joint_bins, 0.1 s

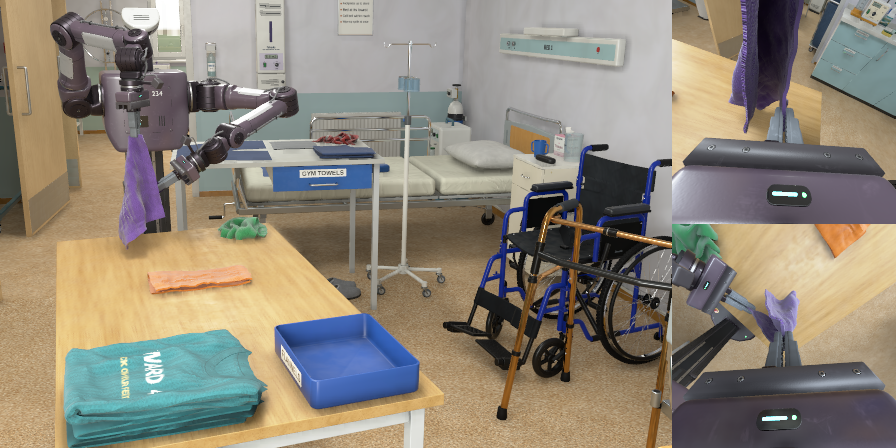R joints 143 4 -136 75 -67 60 -83, 547 -82 1209, 1 0 -100, 81 -58 1, 3. L joints 90 51 -107 110 -17 20 -98, 477 -18 1030, 8 -88 -48, -97 -18 16, 3. Torso joints 761. Base. Camera 2743 -273 1530, -90 33 -27, 35 94 0

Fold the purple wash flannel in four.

126 129 131 127 124 125 141 0 133 128 127 127 120 131 127 1 128 128 128 128
